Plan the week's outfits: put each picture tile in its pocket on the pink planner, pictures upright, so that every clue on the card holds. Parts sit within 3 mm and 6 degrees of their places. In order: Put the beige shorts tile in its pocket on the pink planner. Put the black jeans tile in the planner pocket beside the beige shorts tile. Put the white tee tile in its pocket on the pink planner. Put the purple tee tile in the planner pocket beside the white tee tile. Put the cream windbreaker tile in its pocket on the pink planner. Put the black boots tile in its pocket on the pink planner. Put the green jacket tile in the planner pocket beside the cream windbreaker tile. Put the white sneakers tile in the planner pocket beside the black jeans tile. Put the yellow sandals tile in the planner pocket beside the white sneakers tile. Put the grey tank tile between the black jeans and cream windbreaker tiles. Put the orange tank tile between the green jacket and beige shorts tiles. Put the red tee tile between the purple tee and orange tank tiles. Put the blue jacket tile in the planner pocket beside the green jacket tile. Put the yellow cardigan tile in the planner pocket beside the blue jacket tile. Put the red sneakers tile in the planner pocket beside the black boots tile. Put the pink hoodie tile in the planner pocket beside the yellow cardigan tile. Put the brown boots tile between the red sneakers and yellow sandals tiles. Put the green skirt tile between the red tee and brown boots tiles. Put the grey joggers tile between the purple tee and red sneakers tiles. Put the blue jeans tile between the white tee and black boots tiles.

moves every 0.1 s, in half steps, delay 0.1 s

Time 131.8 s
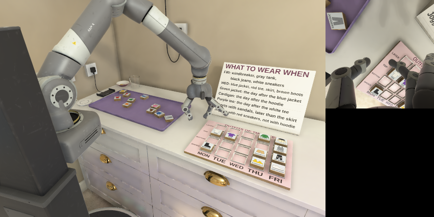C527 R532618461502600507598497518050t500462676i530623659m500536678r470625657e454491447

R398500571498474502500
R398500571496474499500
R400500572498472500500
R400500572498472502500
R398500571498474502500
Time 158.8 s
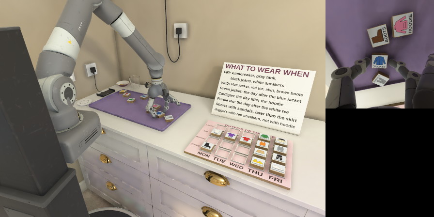C527 R492631490502600503576496565049t500463676i530625657m500535678r470625657e432489456

Rt500505500m500495500
Rt500505500m500495500
Rt500501500m500499500
Rt500502499i500498502m500497499r500497503
R500496500i500497503r500495505
R500486500t500503499i500496503m500495499
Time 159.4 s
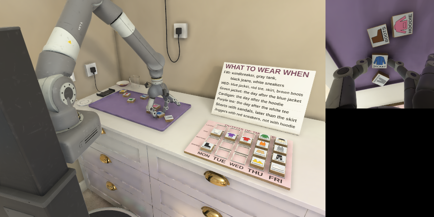C527 R492630490502600503576496565041t500467676i530623658m500531678r470622659e431489456

R505476497498502500500i500497503r500498502
R512470492498506500500e489490493
R530468484500510500500i500496503m500496499r500499500e498492491
R551468473500518500500i500497502
R575472457500526500500
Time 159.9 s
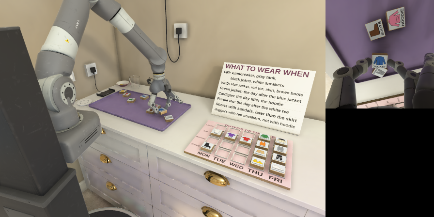C527 R501622485503600502583496556040t500467676i530617663m500531678r470615665e431487453

R594478447500534500500i500498501
R608484440500538500500
R612490439500538498500
R610494439500538498500
R608498438500540498500
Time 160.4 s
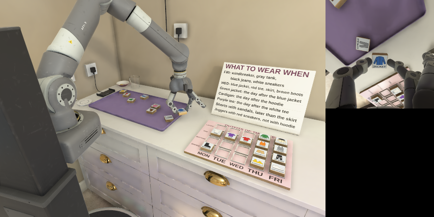C527 R531618469504600500597496523040t500467676i530615664m500531678r470614666e446492453

R610500439502538498500e567542505
R610500441500538498500e569548501
R610500439500538498500e573550494
R610500439500538498500
R610500439500538498500
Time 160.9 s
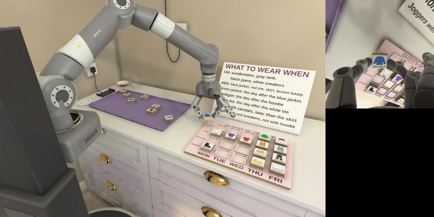C527 R558618454504600499599496490040t500467676i530615664m500531678r470614666e467506452

R610502439501538496500
R608506440501538496500
R605510442500538498500
R593514449500534498500
R575516457501526496500
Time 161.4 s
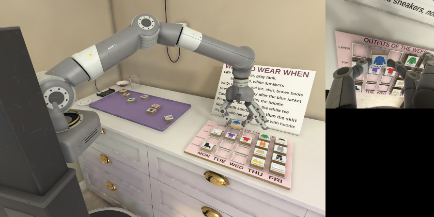C527 R587621438503600497589496456040t500467676i530615664m500531678r470614666e489526441

R552514471501518496500
R530510484501510496500
R515506495
R506502499500502498500
hold
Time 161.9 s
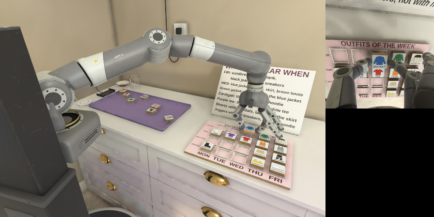C527 R595623433505600497585495447040t500467676i530615664m500531678r470614666e495534435

hold
hold
R498498500
R498500500
R498506502500498498500
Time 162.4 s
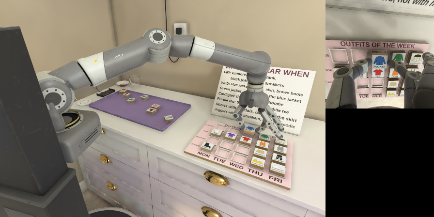C527 R595623433505600497585494447040t500467676i530615664m500531678r470614666e495533436

R498514502501498496500
R498516502
R498516500498500498500
R500512500
R500508500
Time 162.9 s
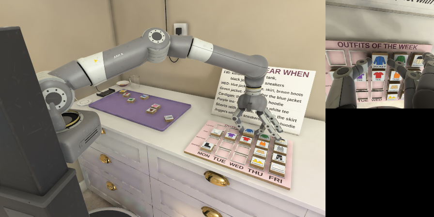C527 R595627434507600497585492448040t500467676i530615664m500531678r470614666e494533437

R500504500
R498504500
hold
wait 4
R498500502
hold
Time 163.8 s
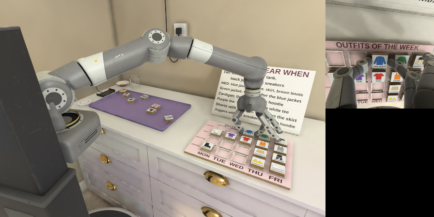C527 R595628433507600497585492448040t500467676i530615664m500531678r470614666e494533438

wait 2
Rt500501500m500498499r500503498
R500502500t500499500m500499500r500501500
R500500500t500498500m500501500
Rt500497500m500502500
R498494500t500495500m500504500r500498502
